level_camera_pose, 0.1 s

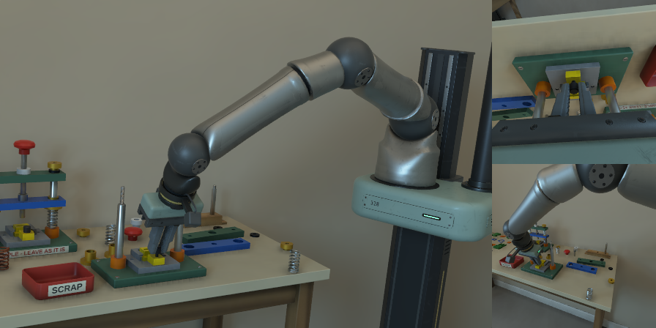R -132 438 1330, -23 90 36, -84 0 -55, 13. Base. Camera 1304, 2 19 98, 100 -9 0
R467609583477590536416500445013 B500500500

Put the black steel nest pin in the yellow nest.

R467611583477590536416500445000
